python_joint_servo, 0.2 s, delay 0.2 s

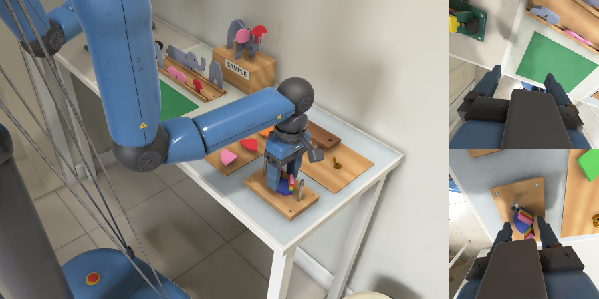R joints 28 -7 105 -1 -99 -104, 355 -363 45, -2 -1 -100, 97 -23 -1, 56. L joints 12 15 97 0 -112 -12, 506 308 140, 0 0 -100, 0 -100 0, 94. Torso joints 741. Base. Camera -284 -645 709, 62 44 -65, 59 -81 1
right.servo_j([0.482, -0.116, 1.841, -0.012, -1.736, -1.819])
right.gripper.move(0.056)
left.servo_j([0.213, 0.255, 1.698, 0.000, -1.954, -0.213])
left.gripper.move(0.094)
torso.move(0.741)
base.move(0.000, 0.000, 0.000)

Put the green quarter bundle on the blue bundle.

right.servo_j([0.415, -0.023, 1.933, -0.002, -1.917, -1.416])
right.gripper.move(0.059)
left.servo_j([0.212, 0.258, 1.694, -0.001, -1.952, -0.212])
